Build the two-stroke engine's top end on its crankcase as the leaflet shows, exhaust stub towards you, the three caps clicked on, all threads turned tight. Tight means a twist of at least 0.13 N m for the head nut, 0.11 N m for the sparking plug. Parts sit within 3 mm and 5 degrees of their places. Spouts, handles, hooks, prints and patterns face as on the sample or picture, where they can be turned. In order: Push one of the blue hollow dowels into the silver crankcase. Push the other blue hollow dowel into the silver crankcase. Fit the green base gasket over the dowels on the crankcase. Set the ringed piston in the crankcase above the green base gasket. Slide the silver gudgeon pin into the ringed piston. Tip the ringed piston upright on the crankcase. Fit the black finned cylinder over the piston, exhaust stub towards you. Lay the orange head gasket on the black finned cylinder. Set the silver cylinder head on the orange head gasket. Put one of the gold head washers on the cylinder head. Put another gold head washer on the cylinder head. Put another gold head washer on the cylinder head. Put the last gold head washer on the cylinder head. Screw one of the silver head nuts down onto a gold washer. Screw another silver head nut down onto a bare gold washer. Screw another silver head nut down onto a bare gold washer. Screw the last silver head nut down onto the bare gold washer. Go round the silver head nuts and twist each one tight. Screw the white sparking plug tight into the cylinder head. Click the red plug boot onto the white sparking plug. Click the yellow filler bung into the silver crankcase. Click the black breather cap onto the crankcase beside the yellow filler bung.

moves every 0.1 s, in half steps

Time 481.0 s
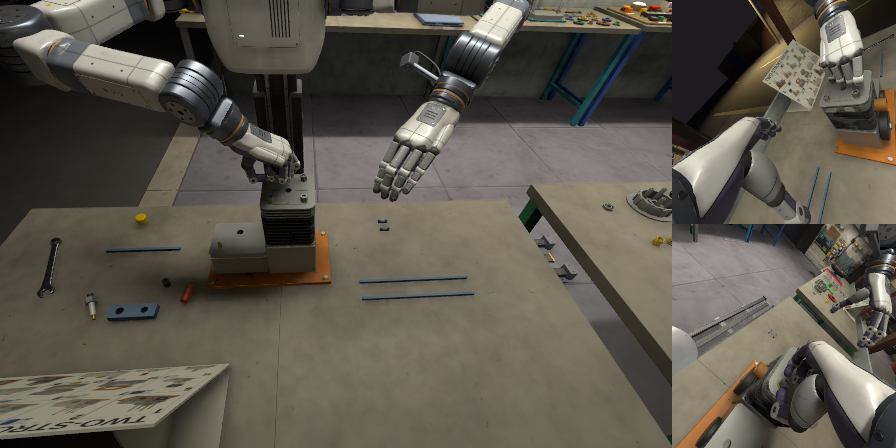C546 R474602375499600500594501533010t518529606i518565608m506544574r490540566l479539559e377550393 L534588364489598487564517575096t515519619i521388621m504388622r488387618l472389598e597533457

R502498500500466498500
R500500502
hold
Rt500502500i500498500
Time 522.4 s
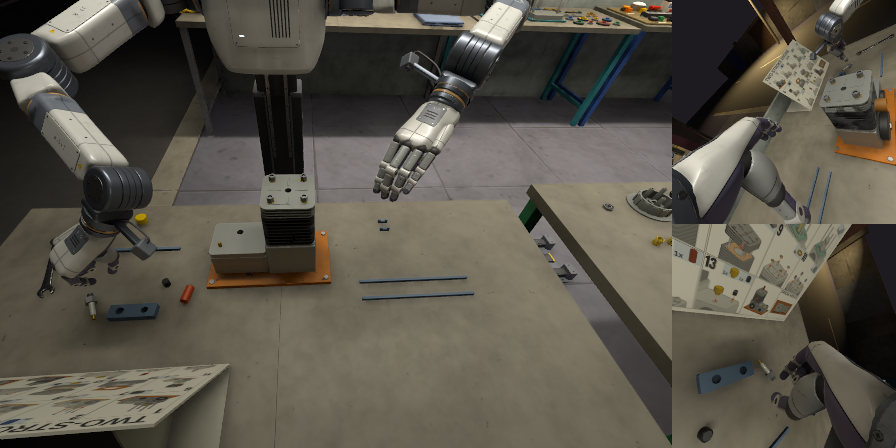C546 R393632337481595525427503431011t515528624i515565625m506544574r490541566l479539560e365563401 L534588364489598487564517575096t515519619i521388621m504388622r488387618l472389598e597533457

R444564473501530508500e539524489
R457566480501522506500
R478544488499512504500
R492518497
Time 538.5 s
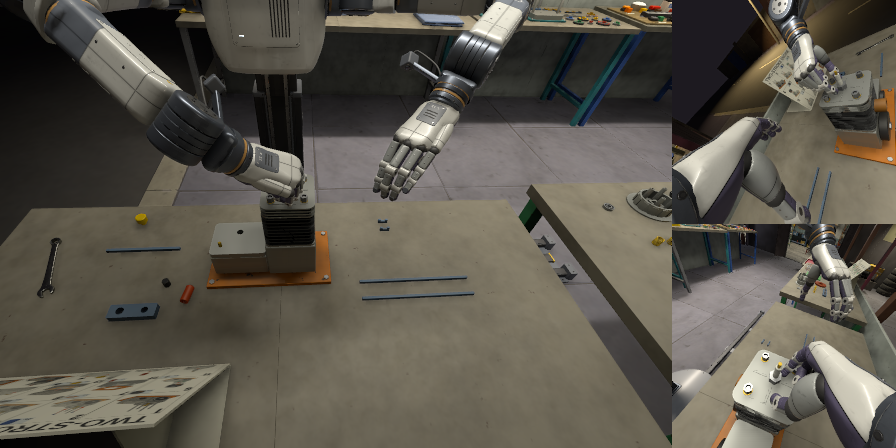C546 R481597364497593538600500508015t515526624i515568626m506543574r490540566l478539559e398526389 L534588364489598487564517575096t515519619i521388621m504388622r488387618l472389598e597533457

R523502486i500493498
Ri500497499
Rt498500500
Ri500502501
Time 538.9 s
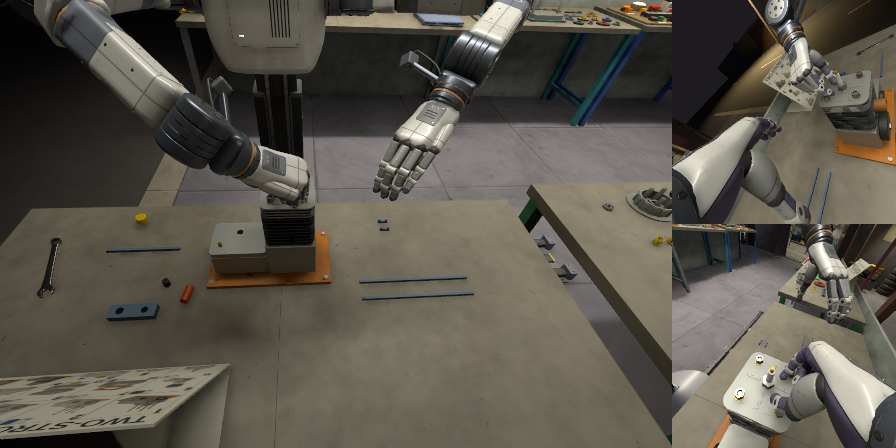C546 R483597363497593537600500508012t516526624i515564624m506543574r490540566l478539559e401527388 L534588364489598487564517575096t515519619i521388621m504388622r488387618l472389598e597533457

Rt499499500i500503501
Ri500503501
R508500503t498499500i499504501
R522500512
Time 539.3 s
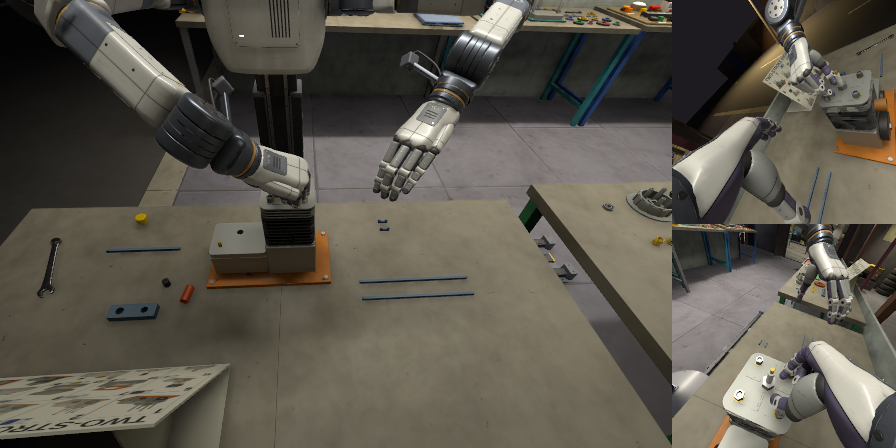C546 R484597364497593537600500508014t515526624i515567625m506543574r490540566l478539559e401527388 L534588364489598487564517575096t515519619i521388621m504388622r488387618l472389598e597533457

R526500523i499504500
R518502534i500501500
R503502539
R486504544i500499500
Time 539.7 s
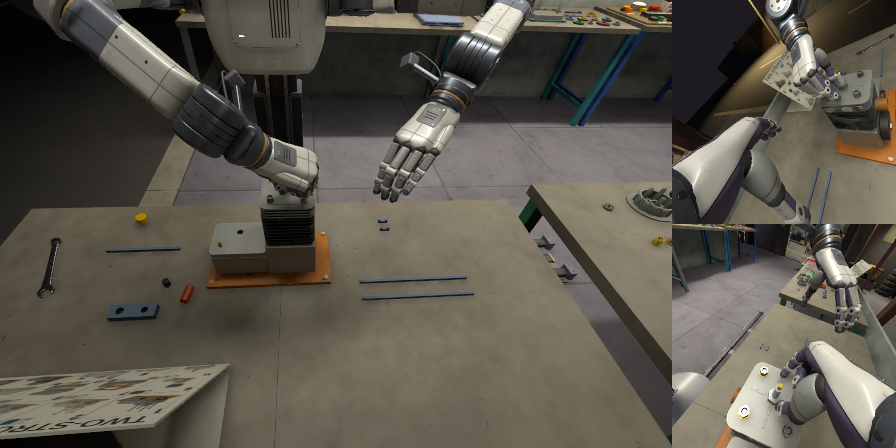C546 R486597368497593536600500508020t505522624i515569626m506543574r490540566l478539559e401524389 L534588364489598487564517575096t515519619i521388621m504388622r488387618l472389598e597533457

R475506538t511505501
R467506524t515507501
R464504499t509506500
R462506483t501502500m500498500
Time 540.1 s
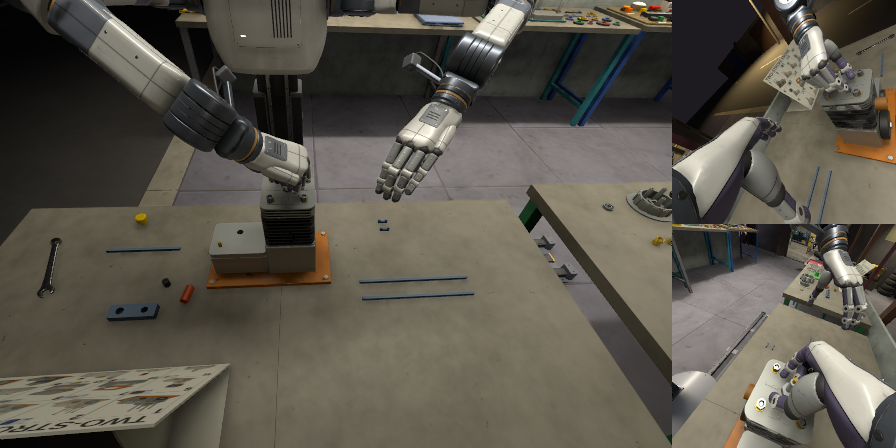C546 R481597371496593537600501508015t519527624i515568625m506546575r490540566l478539559e396523389 L535588364488598487564518575096t515519619i521388621m504388622r488387618l472389598e598533457

R467506469t498499500m500497499
R486500465t497498500m500498499
R510502459
R527504464i500489499
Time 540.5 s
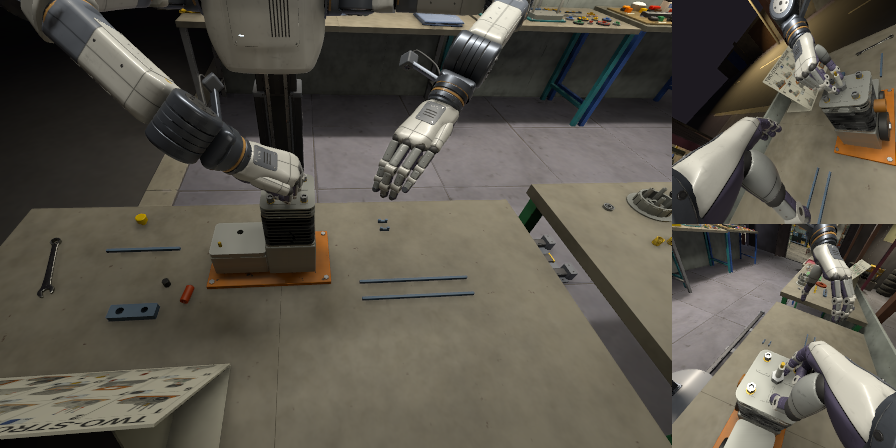C546 R480597365497593537600500508016t516526625i515570626m506543574r490540566l478539559e397526389 L534588364489598487564517575096t515519619i521388621m504388622r488387618l472389598e597533457

R535502484t499500500i500491499
R535500507i500496499
R528500524
R518502536i500502500
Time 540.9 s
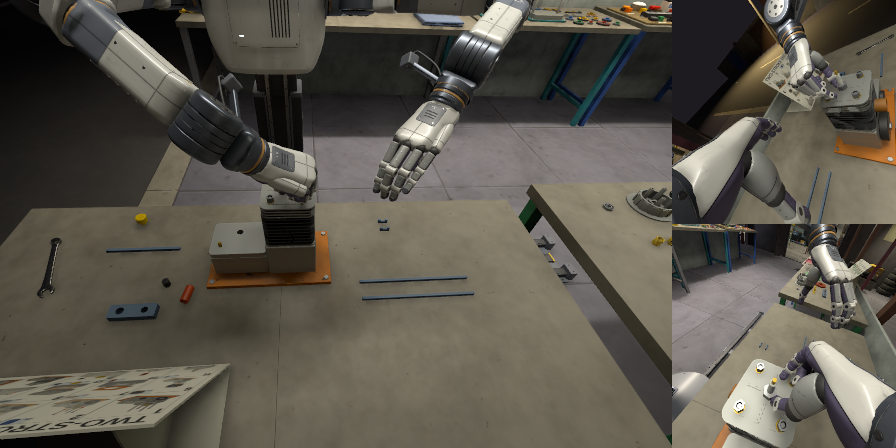C546 R486597365497593537600500508014t514524625i516564625m506543574r490540566l478539559e402526388 L534588364489598487564517575096t515519619i521388621m504388622r488387618l472389598e597533457

R503502539i499503501
R488504543t505505500
R475506538t511506500i500502500
R467506526t513508500i500501500
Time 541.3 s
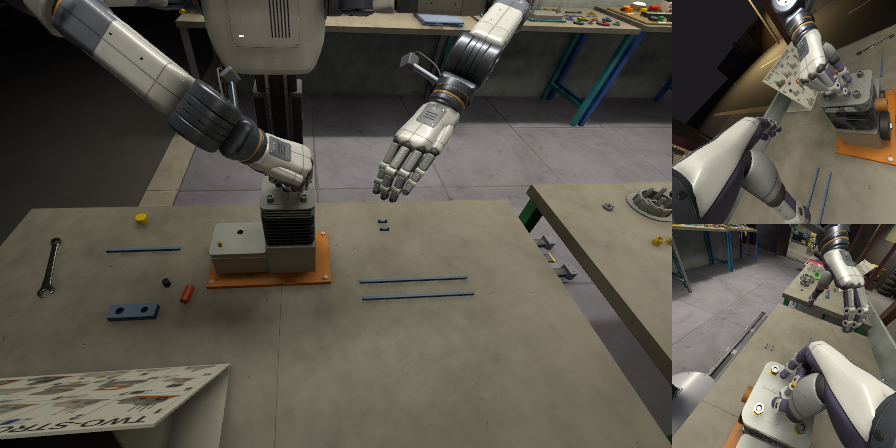C546 R483597372497593537600500508016t514525624i515567625m506544574r490540566l478539559e398523389 L534588364489598487564517575096t515519619i521388621m504388622r488387618l472389598e597533457

R464504499t509507499
R462506483t501501500m500498500
R467506469t498498501m500497499
R486500465t497497501m500498499
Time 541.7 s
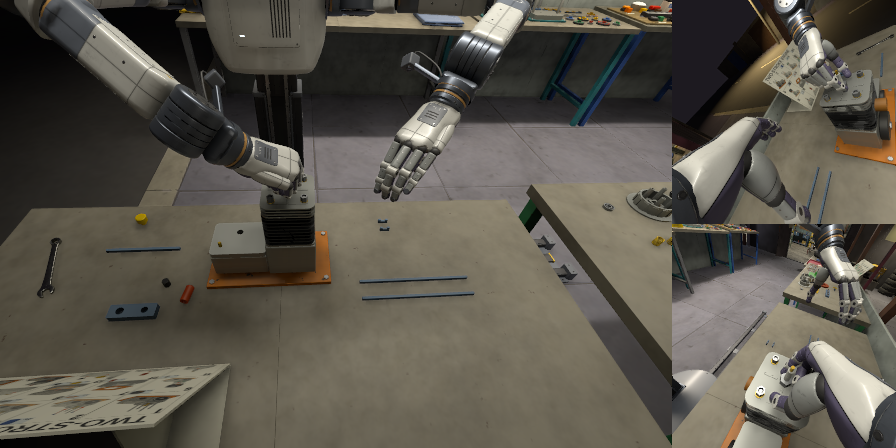C546 R478597369497593538600500509018t517527625i515575627m506544575r490540566l478539559e394524389 L534588364489598487564517575096t515519619i521388621m504388622r488387618l472389598e598533457

R509502461t498498500
R527504464i500489498
R536502482i500491498m500501500
R535500507i500495499
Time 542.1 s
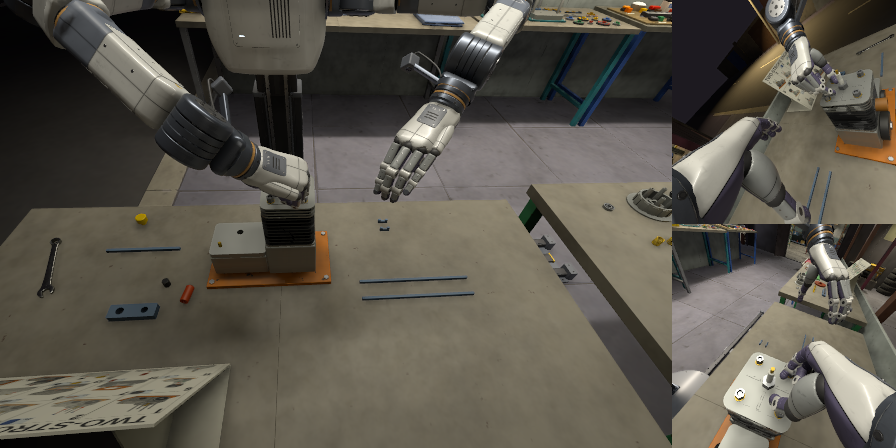C546 R484597364497593538600500508014t516525624i516564624m506543574r490540566l478539559e400527388 L534588364489598487564517575096t515519619i521388621m504388622r488387618l472389598e597533457

R530500524t498501500i500499500
R518500534i500502501
R503502539i499503501
R488504543t505505500
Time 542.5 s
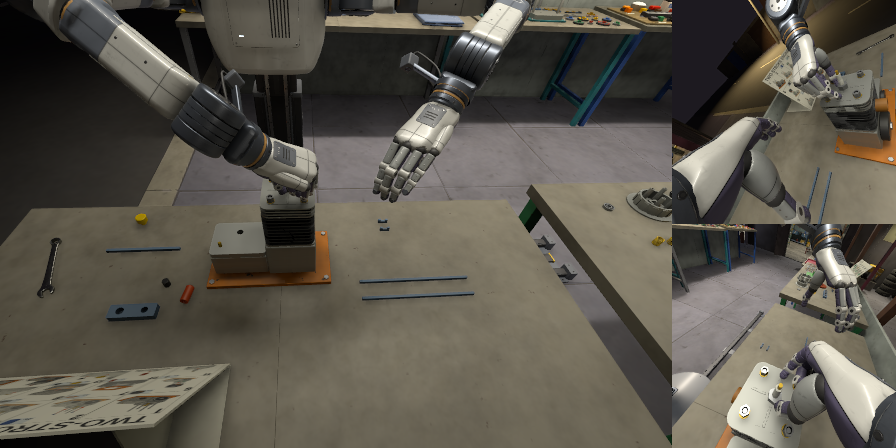C546 R486597368497593536600500508020t505521624i515567626m506544574r490540566l478539559e401525388 L534588364489599487564517575096t515519619i521388621m504388622r488387618l472389598e597533457

R475506538t511507500i500501500
R467506524t513509500
R464504497t508507500
R463504481t501500500m500498500
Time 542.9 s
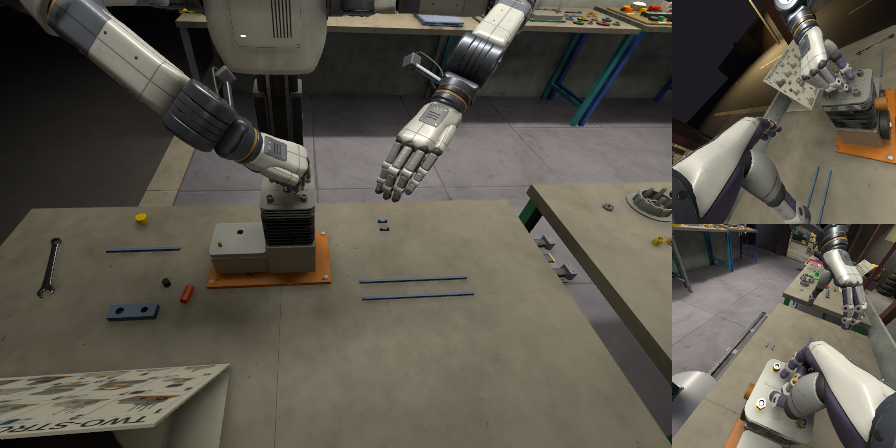C546 R481597371496593537600501508013t519529624i515567625m506547575r490540566l478539559e395523389 L535588364488598487564518575096t515519619i521388621m504388622r488387618l472389598e598533457

R467504469t498498500
R488500465t497497500m500497499
R510502459i499495499m500499499
R527504466i499490498
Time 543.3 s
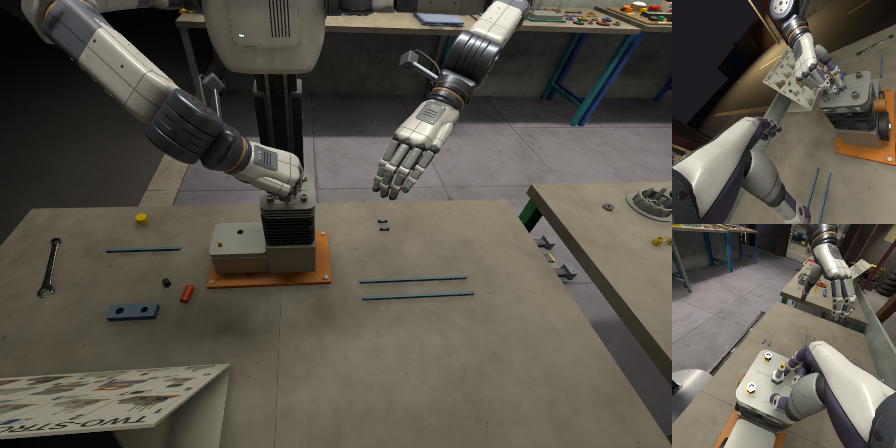C546 R479597366497593537600500508017t516526624i515573626m506543574r490540566l478539559e397526389 L533587365489598486564518575096t515519619i521388621m504388622r488387618l472389598e597533457

R535502484i500491498
R535500507t499500500
R530500524i500499500
R518500534t498501500i499502501
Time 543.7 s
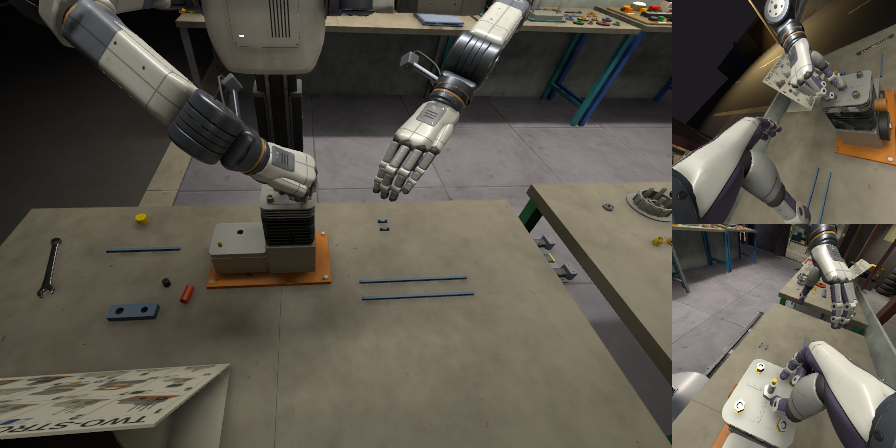C546 R486597366497593537600500508015t514524625i515565624m506543574r490540566l478539559e402527388 L534588364489598487564517575096t515519619i521388621m504388622r488387618l472389598e597533457

R503502537i500503501
R488504541t505506500
R475506538t510507500
R467506526t513508500
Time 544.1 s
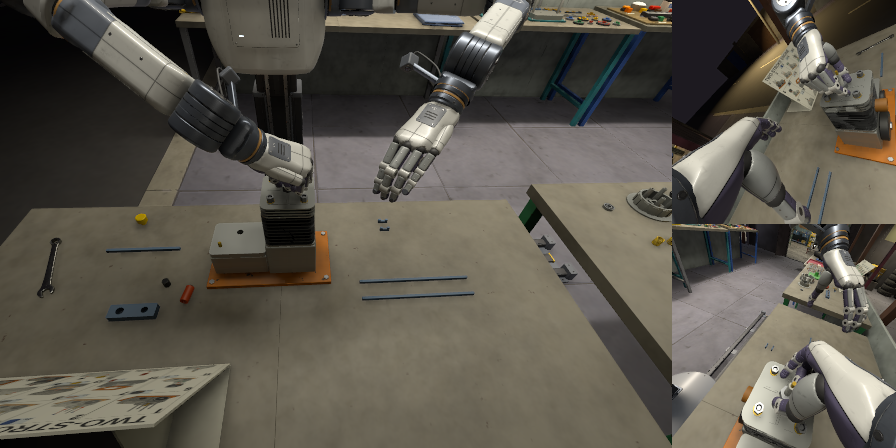C546 R483597372497593537600500508015t514526624i515568625m506544574r490540566l478539559e397523389 L534588364489598487564517575096t515519619i521388621m504388622r488387618l472389598e597533457

R465504500t509507499
R462504483t501500500m500498500
R467506469t498498500m500498500
R486502465t497497501m500498499
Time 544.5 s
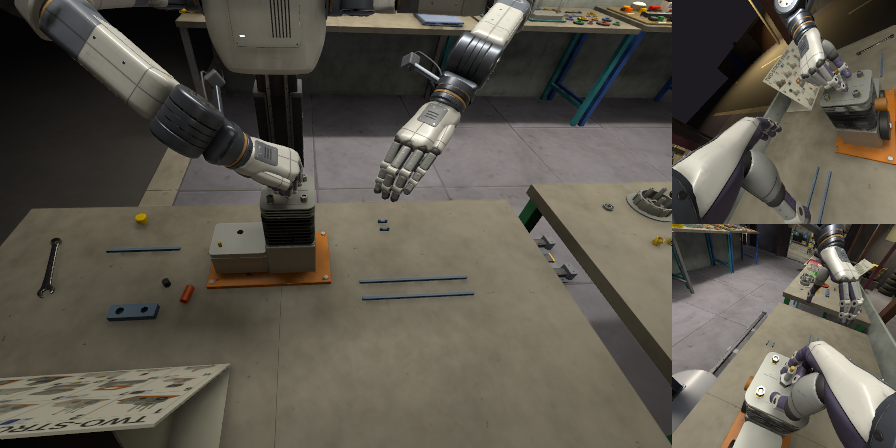C546 R479597369496592538600500509016t517528624i516572626m506544575r490540566l478539559e394524389 L534588364489598487564517575096t515519619i521388621m504388622r488387618l472389598e598533457

R509502461i499495499
R527502464t499499500i499490498
R536502482i499491499
R535500507i500497500
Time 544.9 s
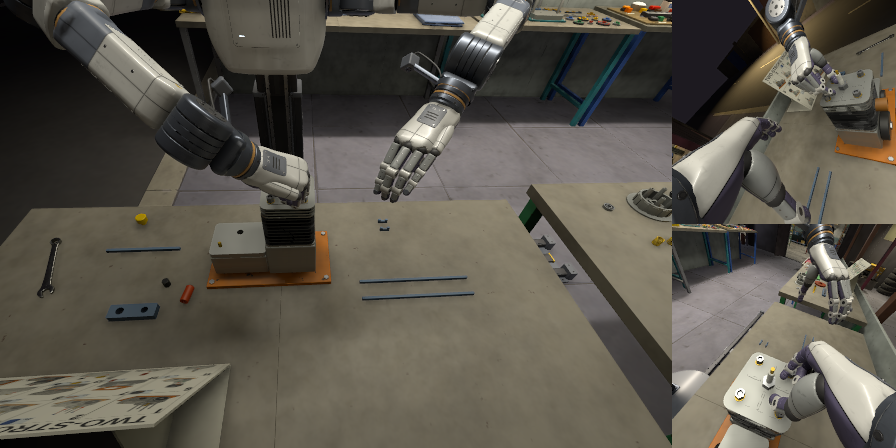C546 R484597364497593538600500508013t516525624i515564625m506543574r490540566l478539559e400527388 L534588364489598487564517575096t515519619i521388621m504388622r488387618l472389598e597533457

R528500524t498502500i500501501
R520500534t499501500i500503500
R503502537i500502500
R488504543
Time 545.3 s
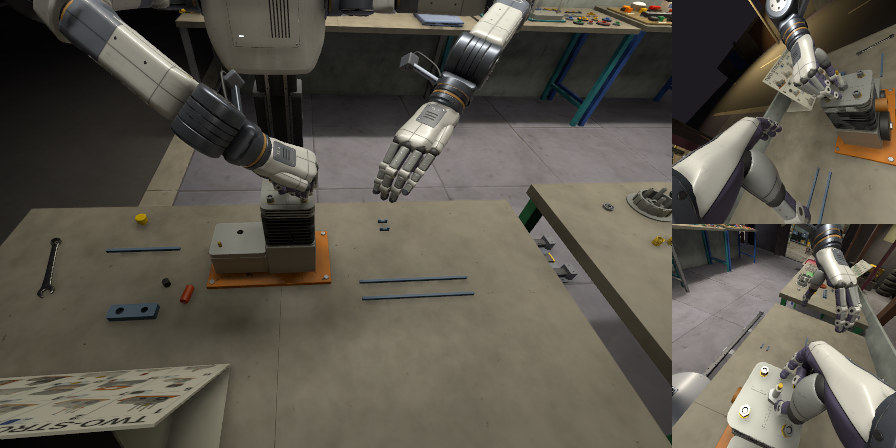C546 R486597368497593536600500508019t506521624i515567625m506543574r490540566l478539559e401525388 L534588364489599487564517575096t515519619i521388621m504388622r488387618l472389598e597533457

R475506538t511506500
R467506524t513508500
R464502497t508506499
R462504483t500501500m500498499
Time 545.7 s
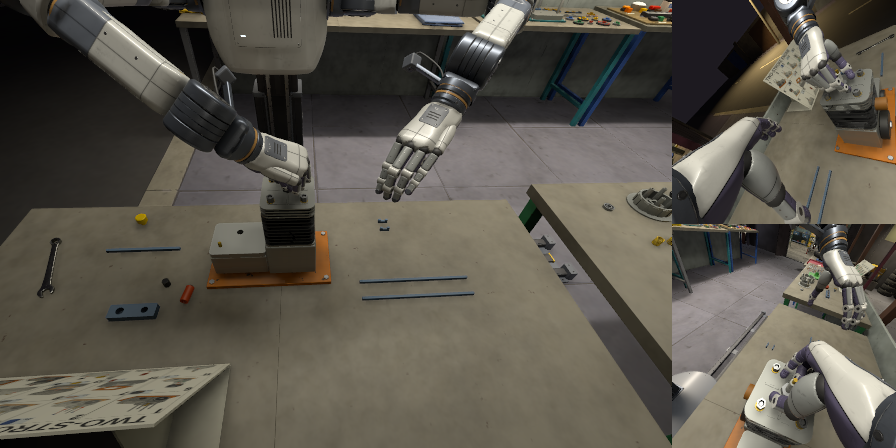C546 R481597371496593537600501508014t519528624i515568625m506546576r490540566l478539559e395523389 L535588364488598487564518575096t515519619i521388621m504388622r488387618l472389598e598533457

R467506469t497498500m500497498
R486500465
R510502459
R527504464i499489498
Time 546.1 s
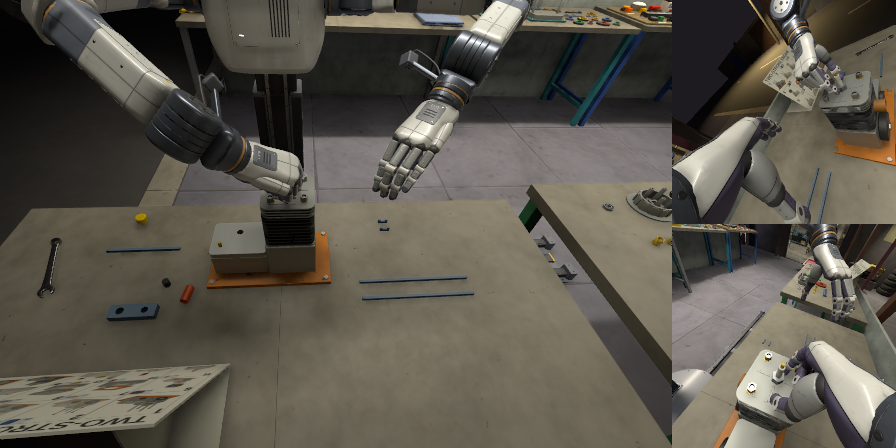C546 R480597365497593537600500508016t516526624i515571626m506543574r490540566l478539559e396526389 L534588364489598487564517575096t515519619i521388621m504388622r488387618l472389598e597533457

R528502479i500490498
hold
Rt497500500
Ri499501501
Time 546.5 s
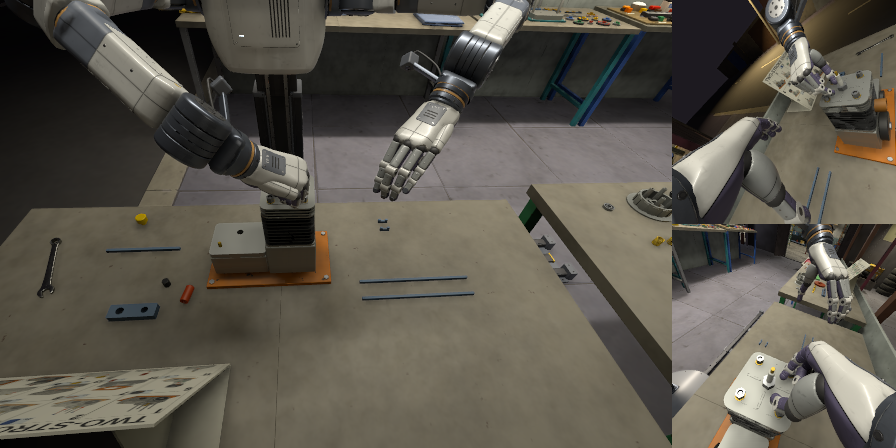C546 R482597363497593537600500508013t516526624i515564624m506543574r490540566l478539559e400528388 L534588364489598487564517575096t515519619i521388621m504388622r488387618l472389598e597533457

Rt498500501i499503501
Ri500503501
R500500498
R504502501t498499500
R515502507i499502500
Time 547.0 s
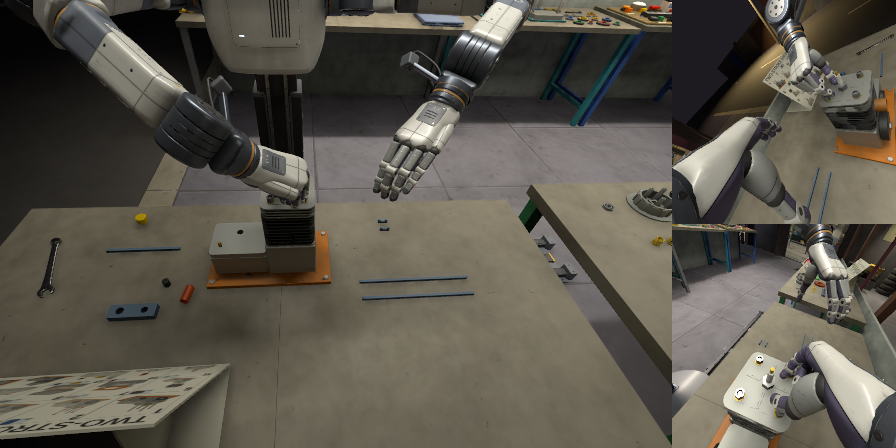C546 R483597363497593537600500508014t515526625i516567625m506543574r490540566l478539559e401527388 L534588364489598487564517575096t515519619i521388621m504388622r488387618l472389598e597533457

R527504517t498499500
R525504529
R511504539
R494506542t502504499
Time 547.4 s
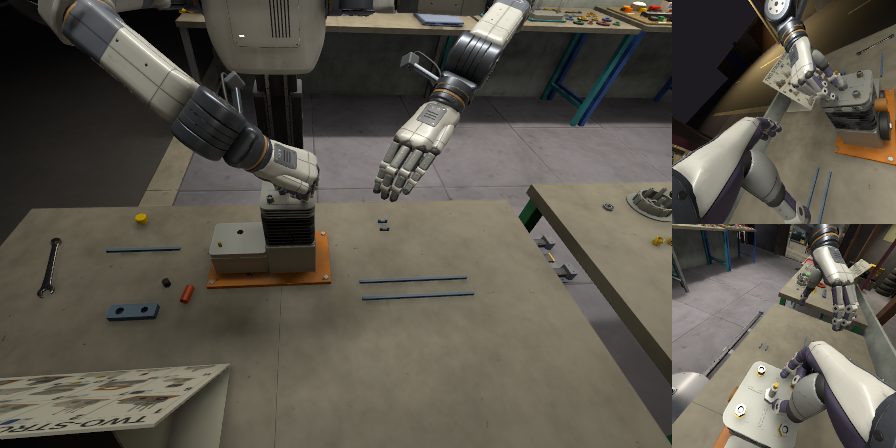C546 R487597366497593537600500508020t510521625i515568625m506543574r490540566l478539559e401526388 L534588364489598487564517575096t515519619i521388621m504388622r488387618l472389598e597533457

R480508541t508506500i500499500
R469510533t513506500
R464508518t515507500e467494504
R465506491m500500501
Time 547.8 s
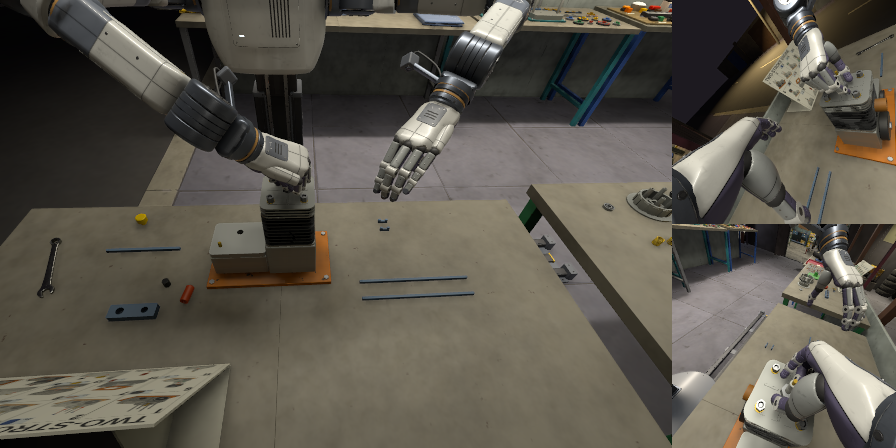C546 R482597372497593537600500508015t516527624i515568625m506546574r490540566l478539559e396523389 L534588364489598487564517575096t515519619i521388621m504388622r488387618l472389598e598533457

R466506477t500499500
R477504469t497498501
R497504463
R517504462
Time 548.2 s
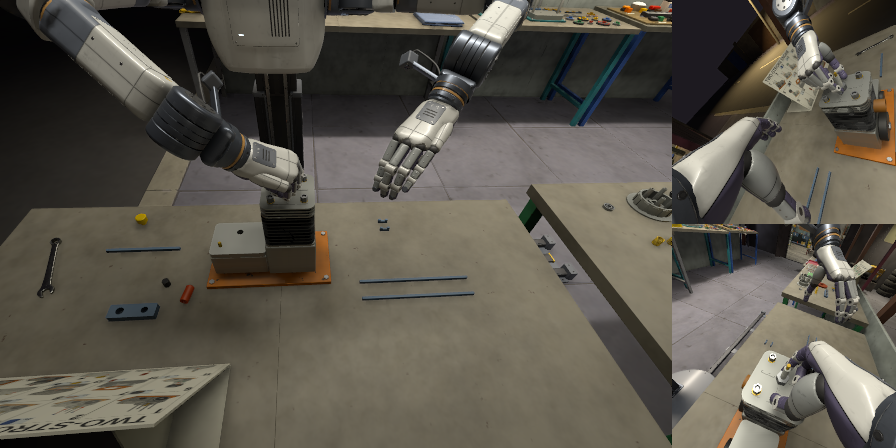C546 R479597367497593537600500508018t516526625i515575626m506544575r490540566l478539559e396526389 L533587365489598486564518575096t515519619i521388621m504388622r488387618l472389598e597533457

R531504473i500490499
R538504495i500494499
R534504514t498501499
R525504531t497502499
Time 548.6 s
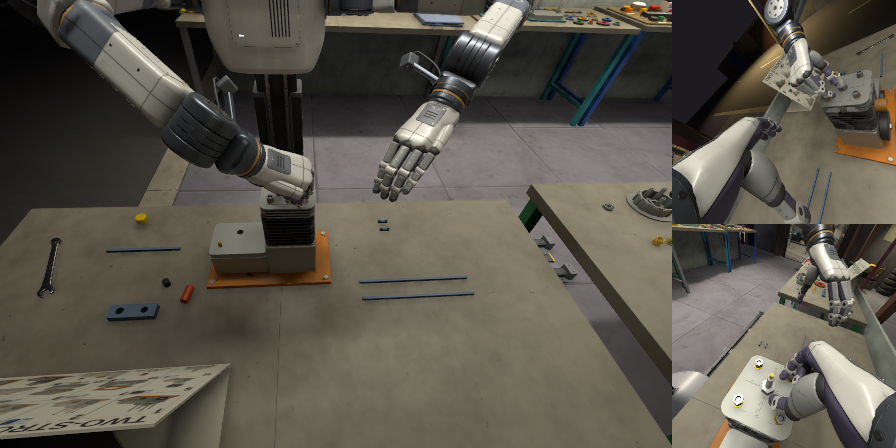C546 R485597365497593537600500508015t516524625i515565625m506544575r490540566l478539559e402527388 L534588364489598487564517575096t515519619i521388621m504388622r488387618l472389598e597533457

R511504539i499502500
R496504542t501505499i500503500
R482506541t507507500
R469508533t512507500
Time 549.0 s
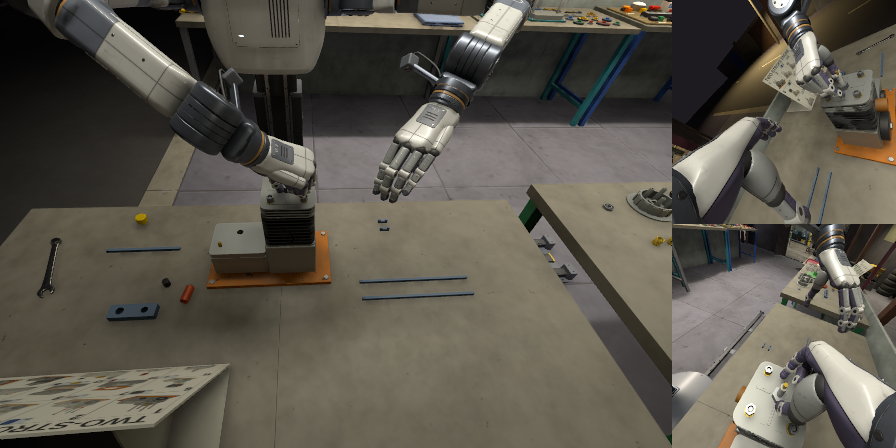C546 R484597370496593536600501508019t506521624i515567625m506544575r490540566l478539559e399523389 L534588364489599487564517575096t515519619i521388621m504388622r488387618l472389598e597533457

R465508516t512508500
R465504489
R464506475t500499501m500498500
R476504467t498497501
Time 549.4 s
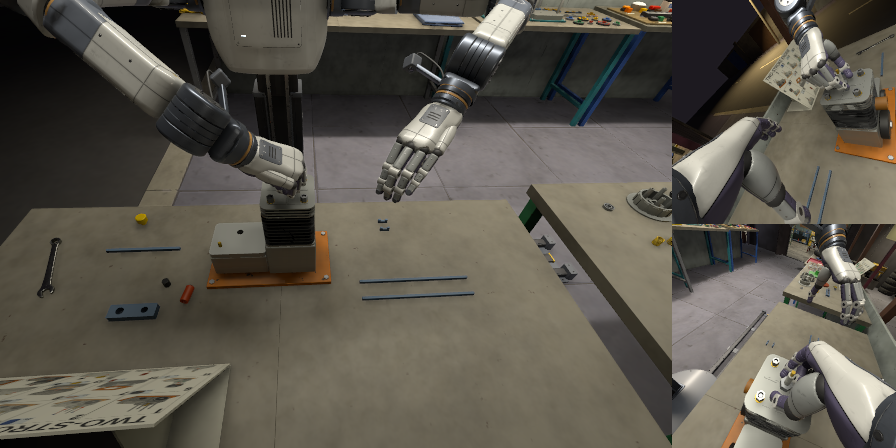C546 R479598370496593538600501509014t518528624i516570625m506545575r490540566l478539559e394524389 L535588364489598487564518575096t515519619i521388621m504388622r488387618l472389598e598533457

R497502463i499498500m500498499
R519504463i499491499m500499499
R533504474i499489499
R537504497t499500500i500493499
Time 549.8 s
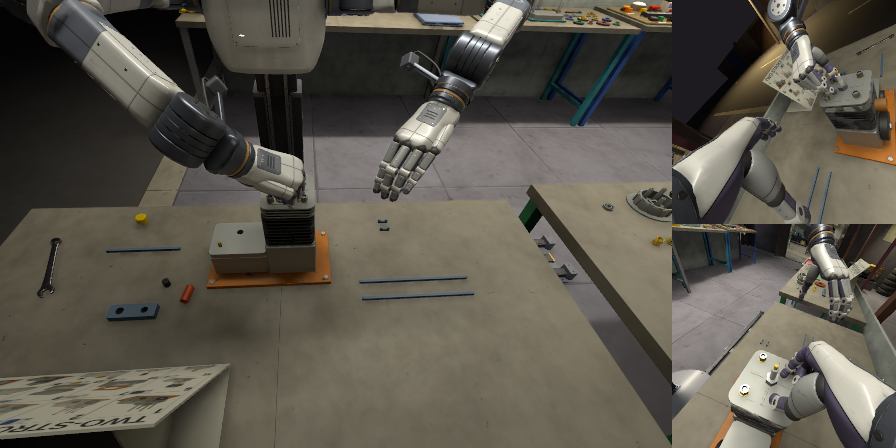C546 R481597364497593537600500508015t517526625i515568625m506543574r490540566l478539559e400527388 L534588364489598487564517575096t515519619i521388621m504388622r488387618l472389598e597533457

R534502516t497501500
R525502531t497502499i499501500
R511504537i500503500
R497506540i500504501
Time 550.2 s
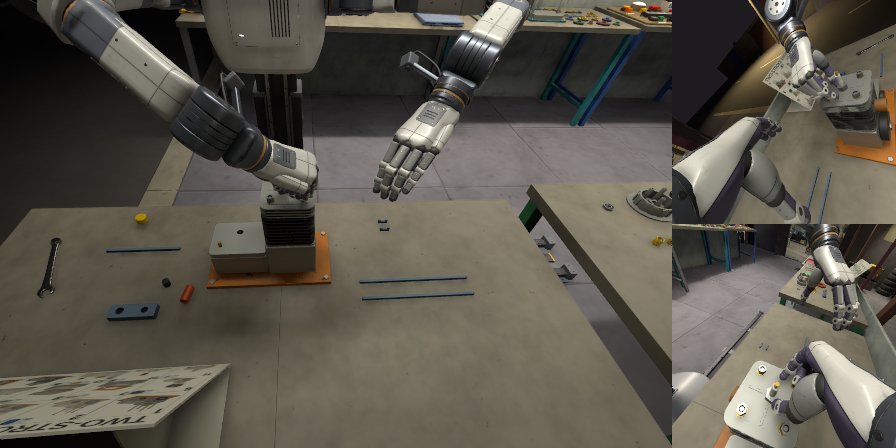C546 R486597367497593537600500508018t510521625i515564625m506543574r490540566l478539559e401525388 L534588364489598487564517575096t515519619i521388621m504388622r488387618l472389598e597533457

R482506541t506507500
R471508533t511508500
R465508514t511509500
R465504489t506504500
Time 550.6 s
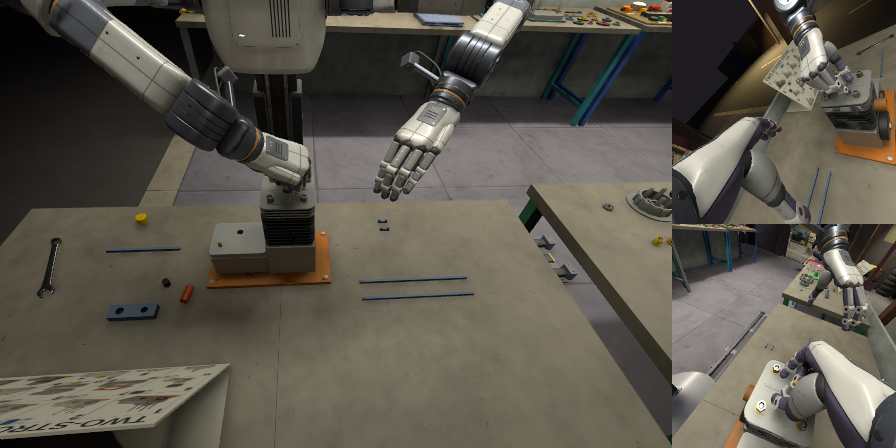C546 R482597372497593537600500508014t516528624i515568626m506546575r490540566l478539559e396523389 L534588364489598487564518575096t515519619i521388621m504388622r488387618l472389598e598533457

R464506475t501499501m500498500
R475504469t498497501m500497498
R497504463
R519504463t498498500i499491499
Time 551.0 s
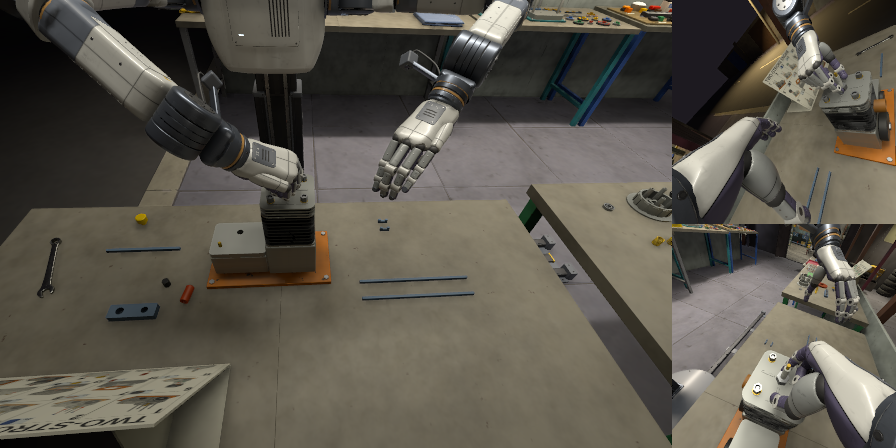C546 R478597367497593537600500508018t516527625i516576627m506543574r490540566l478539559e396526389 L533587365489598486564518575096t515519619i521388621m504388622r488387618l472389598e597533457

R531504473i499489498
R536504494i499493498
R534504514
R527504531t497504499i499501500
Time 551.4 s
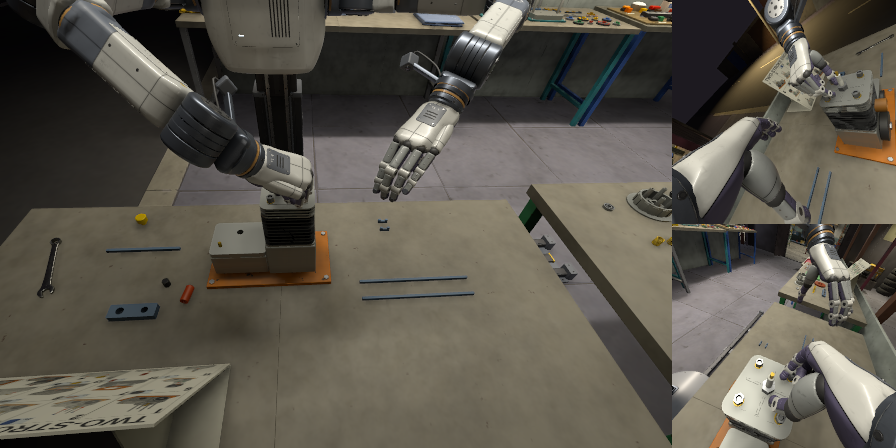C546 R485597365497593537600500508015t516523625i515564624m506543574r490540566l478539559e402527388 L533588364489598487564517575096t515519619i521388621m504388622r488387618l472389598e597533457

R513504539i500503501
R497506540t501506499i500503501
R482508539t507508500
R469508533t512509500
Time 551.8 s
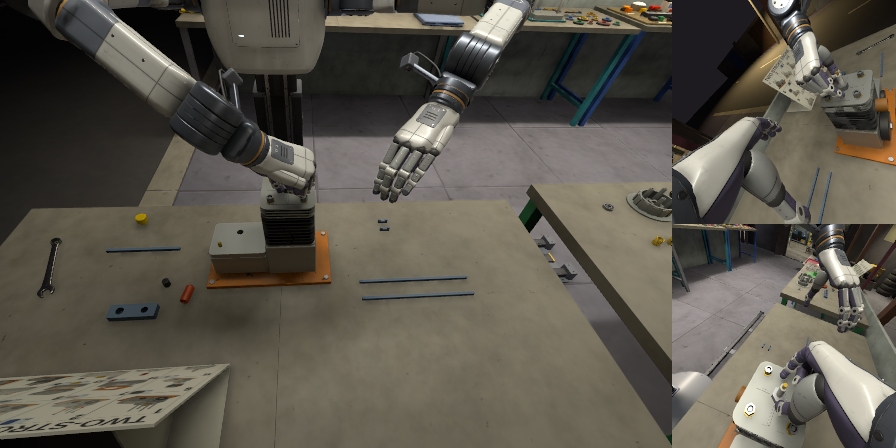C546 R484597370496593536600501508019t506521624i515567625m506543574r490540566l478539559e398524389 L534588364489599487564517575096t515519619i521388621m504388622r488387618l472389598e597533457

R465508516t512509500
R465506491t506504500m500500501
R464506477t500498500
R477504469t498496500
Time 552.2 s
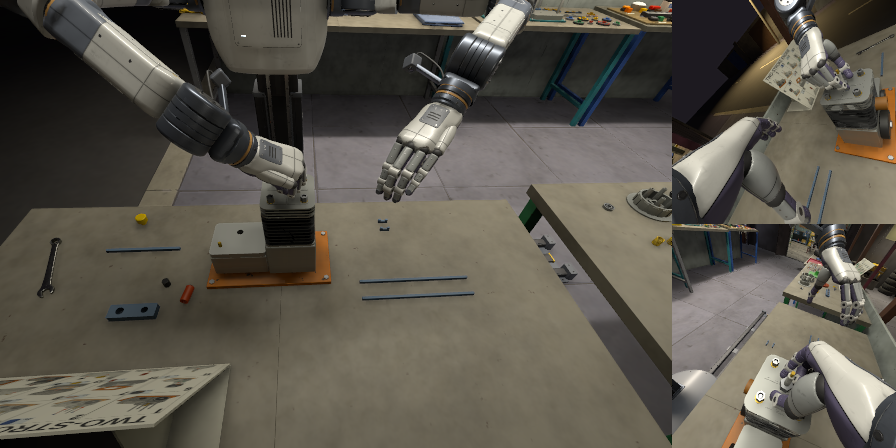C546 R479597370496593538600501509013t518529624i516570626m506544575r490540566l478539559e394524389 L535588364489598487564518575096t515519619i521388621m504388622r488387618l472389598e598533457

R497504463t497497500
R519504463i499492499
R530504469i499489498
R521504486i500493498
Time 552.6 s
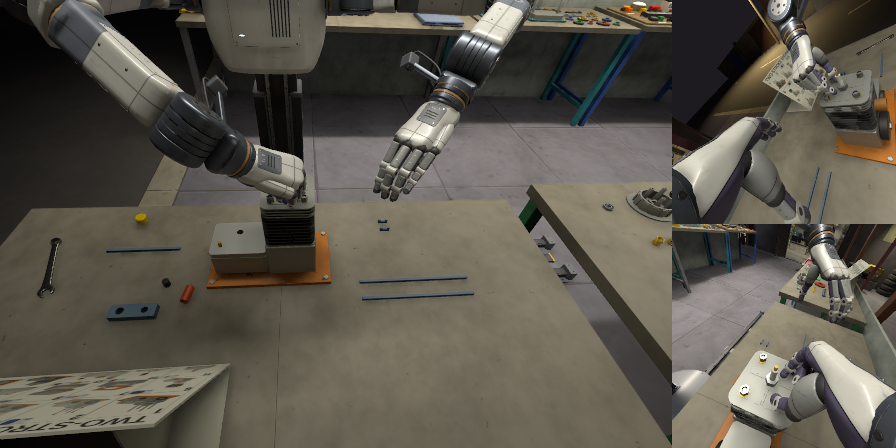C546 R481597364497593537600500508015t515526624i515568626m506544575r490540566l478539559e399527388 L534588364489598487564517575096t515519619i521388621m504388622r488387618l472389598e597533457

R507502497i500497499
Ri499500500
Ri499502501
Rt498499501i500503501
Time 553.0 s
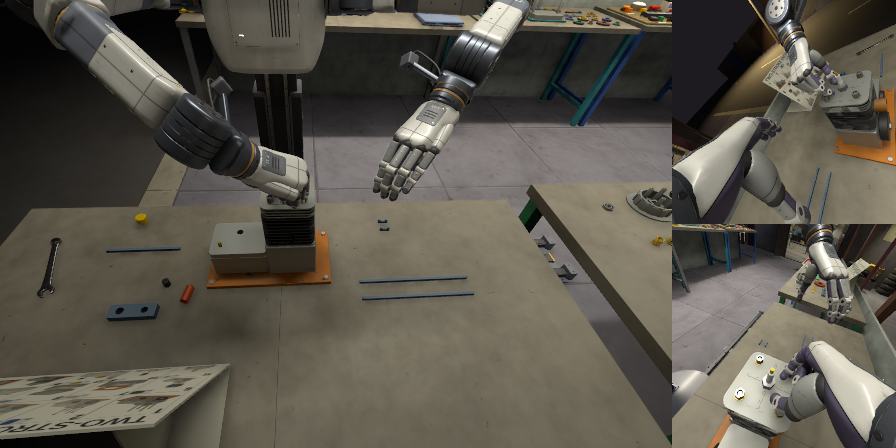C546 R483598363497593537600500508013t516526624i515565625m506544575r490540566l478539559e401528388 L534588364489598487564517575096t515519619i521388621m504388622r488387618l472389598e597533457

Ri500503501
R499502504496496499500t497499501i500504501
R499502516488488498500
R500502524484482497500
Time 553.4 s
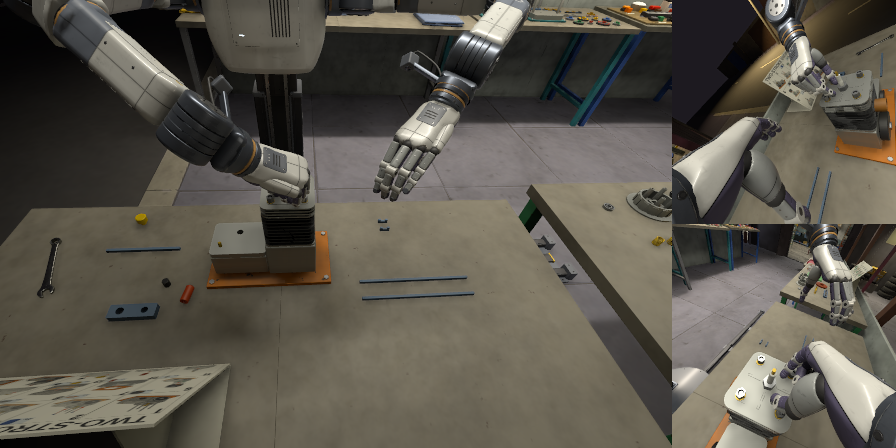C546 R483597364496594534599500511015t514526625i515568626m506544575r490540566l478539559e400526388 L534588364489598487564517575096t515519619i521388621m504388622r488387618l472389598e597533457

R498504530482480497500
R497504526486486497500t500499500i499500500
R497504514492492499500t501499500
Rt502499499
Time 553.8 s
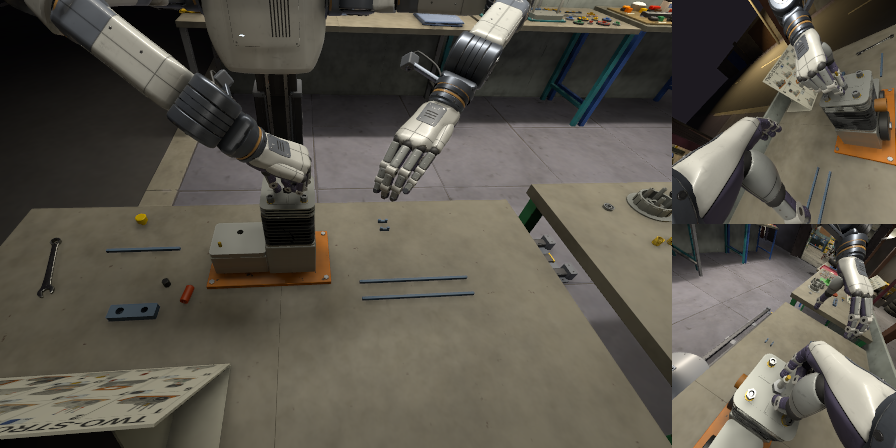C546 R482597368495597524598500521015t512526625i515568626m506544575r490540566l478539559e398523389 L534588364489598487564517575096t515519619i521388621m504388622r488387618l472389598e597533457

hold
Rt502499500
Rt501504500i500493499
Ri501494500
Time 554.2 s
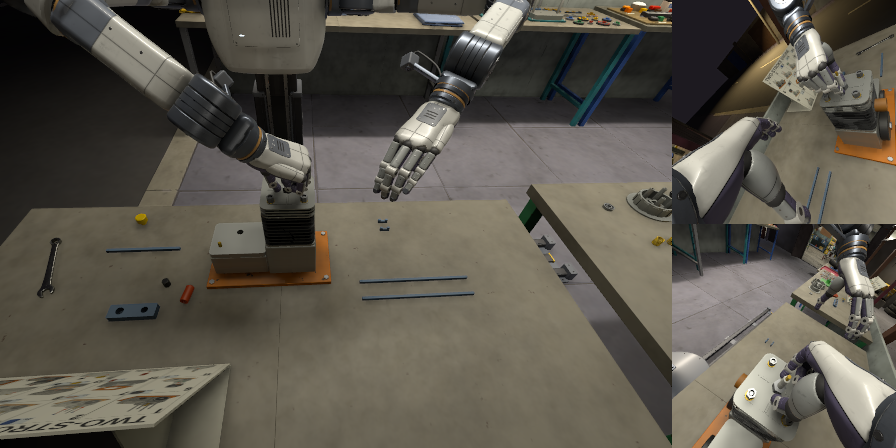C546 R482597368495597524598500522014t514526624i515567626m506544575r490540566l478539559e397523389 L534588364489598487564517575096t515519619i521388621m504388622r488387618l472389598e597533457

Rt501505500i501494500
Rt500504500i500495500
Rt500504500i500494500
Rt500504499i500494498
